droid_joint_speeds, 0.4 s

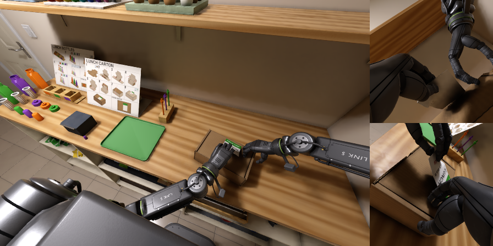R joints 95 45 -126 96 -52 28 127, 490 -142 95, -4 2 -100, 27 96 1, 39, tips 13 13 104, 18 66 105, 4 65 105, -11 66 102, -23 68 92. L joints 0 13 -47 110 -77 -27 77, 466 -43 136, 82 -27 -50, -44 25 -86, 0, tips 13 -38 103, 18 -44 104, 3 -44 104, -10 -38 99, -22 -41 91. Torso joints 846. Base. Head 21 48. Camera 125 27 635, 62 24 -74, 36 -93 0

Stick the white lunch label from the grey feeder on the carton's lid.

[0.13, 0.02, -0.03, 0.08, -0.01, 0.03, 0.09, 0.47, 0.000, 0.000, 0.000, 0.000, 0.000, 0.000, 0.000, 0.003, 0.000, 0.000, 0.000, 0.000, 0.000, 0.000, 0.000, -0.08, 0.03, -0.02, -0.01, -0.21, 0.01, 0.19, 1.00, 0.000, 0.000, 0.000, 0.000, 0.000, 0.000, 0.000, 0.000, 0.000, 0.000, 0.000, 0.000, 0.000, 0.000, 0.000, 0.000, 0.000, 0.000, 0.000, 0.00, 0.00]
